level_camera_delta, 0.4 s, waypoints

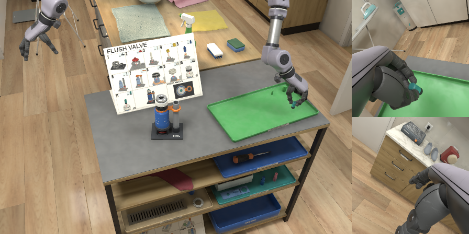R -545 758 1180, 0 100 0, -95 0 -32, 96, tips 15 -12 123, 26 105 124, 5 106 125, -16 106 122, -40 102 103. L 523 992 1154, 1 100 -1, -94 1 33, 9, tips 15 -35 124, 22 -61 125, 5 -58 125, -11 -40 61, -27 -38 55. Base. Camera 1916, 0 68 73, 100 0 0

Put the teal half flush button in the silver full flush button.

R500500500t500500500i500500500r500500500 L407441479500510501491t501489496i499507498m500506498r500499496l500499497 B500500500
